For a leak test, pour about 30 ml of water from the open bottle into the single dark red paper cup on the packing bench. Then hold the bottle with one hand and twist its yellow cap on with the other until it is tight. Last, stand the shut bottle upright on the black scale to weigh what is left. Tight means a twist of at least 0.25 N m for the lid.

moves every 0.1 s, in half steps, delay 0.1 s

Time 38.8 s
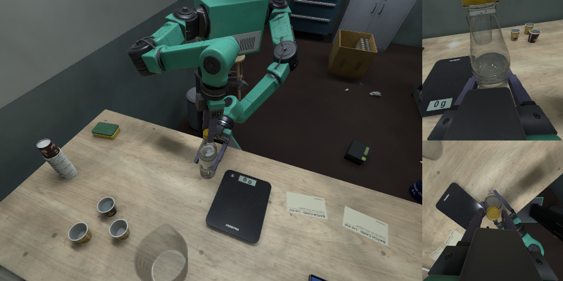C548 R495615366488599497470500595042e448578414 L493648360460542419410500544057e569596452

R499498502491500527500e522476491
R499498502493500519500e518478495
R499498502497500512500
R501498503
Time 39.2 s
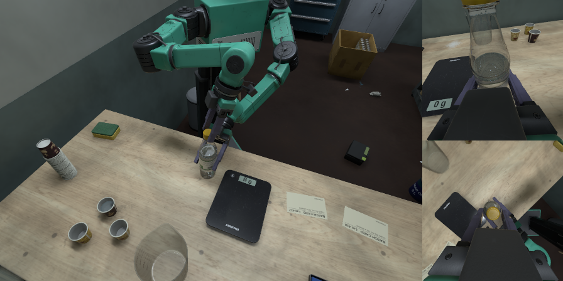C548 R495615366469595490470500595042e453574412 L493648360460542419410500544057e569596452

hold
hold
R500498504500500500495
hold
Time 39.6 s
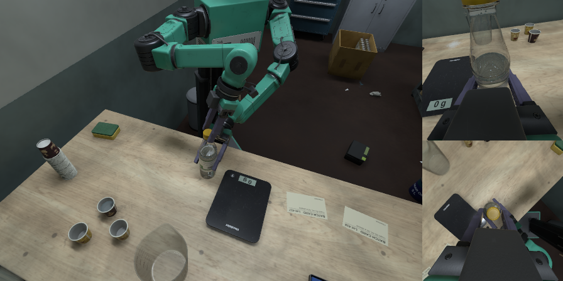C548 R495615365468594490470500595042e453573412 L493648360460542419410500544057e569596452

R501498503
R501498503500500500495
hold
R501498503498500499495
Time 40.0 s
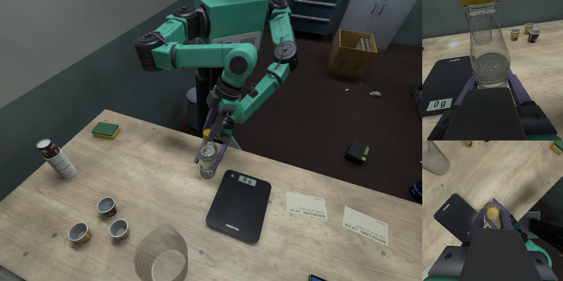C548 R495615366467594490470500595032e453573412 L493648360460542419410500544057e569596452

hold
R504498502500500500495
R504498502
hold
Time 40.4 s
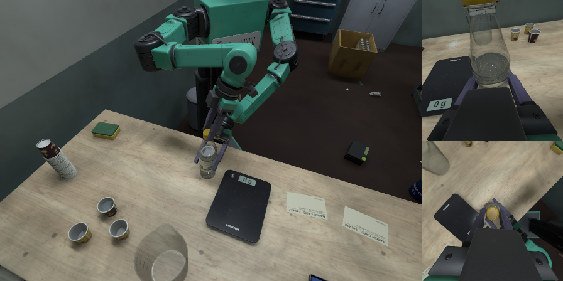C548 R495615366468594490470500595031e453573412 L493648360460542419410500544057e569596452

R501498503498500499504
hold
hold
L501498503500500500523
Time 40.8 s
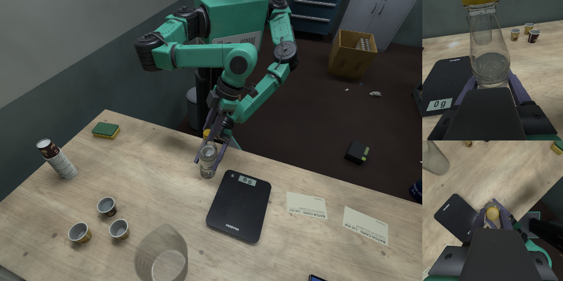C548 R495615366467594490470500595031e453573412 L493648360460542419410500544057e569596452

hold
hold
hold
L505496512
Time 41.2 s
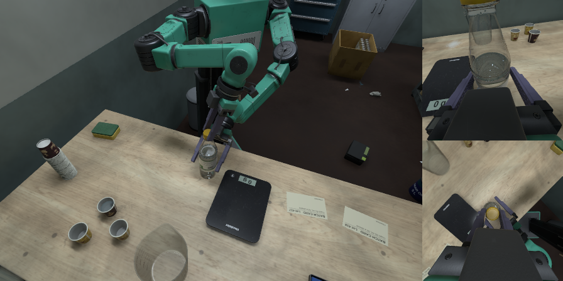C548 R495615366467594490470500595031e453573412 L493648360460543419410500544080e569596452

L512494526
L522492542
L531486560
R501492503 L536480571e565472508
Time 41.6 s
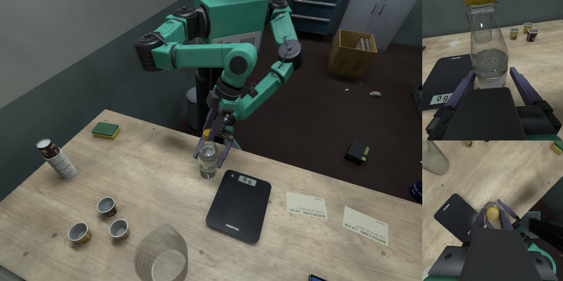C548 R495615366468594490470500595031e453573412 L495647365460543419410500544080e575594452

R501480503e502480501 L536472571
R501464503e504466500 L530472561
R500452504e506462501 L522476546
R502450505e505462504 L513484529
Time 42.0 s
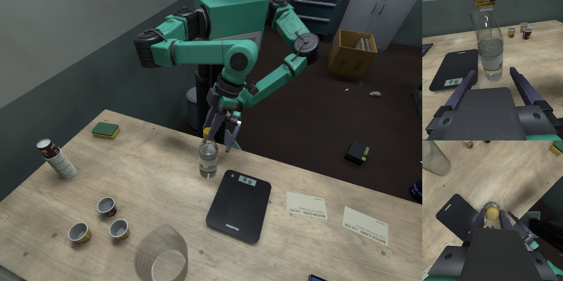C548 R495612365468594490470500595031e453570412 L502642379460543419410500544080e588588455

R500460504e508470502 L505494513
R501474503e506484501
Re504492500
L501498503
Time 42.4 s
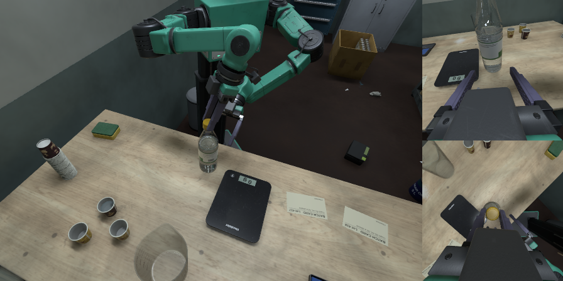C548 R495604366468594490470500595031e454564413 L504641382460542419410500544080e590587455

hold
hold
hold
hold
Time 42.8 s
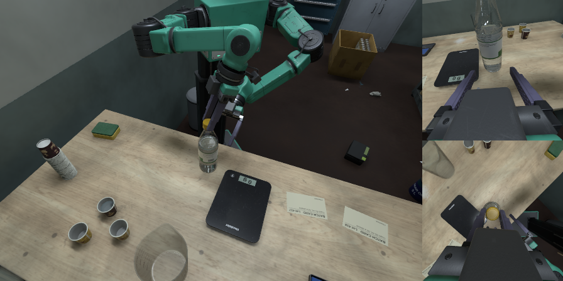C548 R495604365468594490470500595031e454563413 L504641382460543419410500544080e590587455

R502496505
L502498505
L502498505
hold
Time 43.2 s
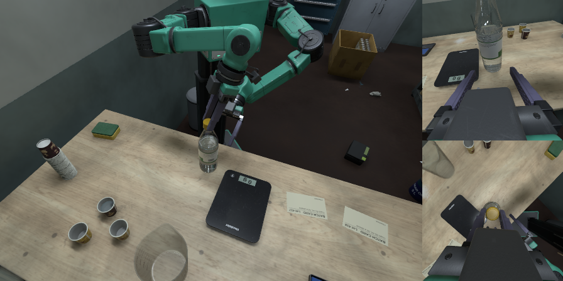C548 R495604366468594490470500595031e454563413 L504641382460543419410500544080e591587455

hold
R505494498500494500500
R509494491500486500500e509488500
R515496483500478500500e513482500
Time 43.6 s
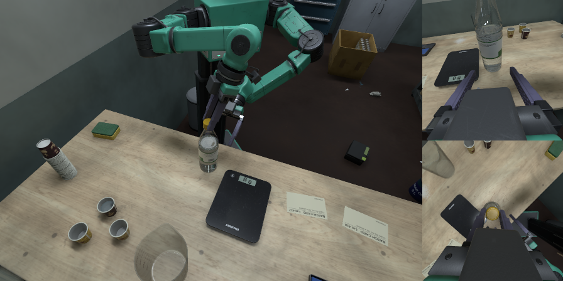C548 R496604365468594489468500595031e454563413 L504641382460543419410500544080e591587456

R520496477499472502500e518480500
R524496474499468502500e518484500
R525494472498464499500e517492497
R524494469498464499500e518498495
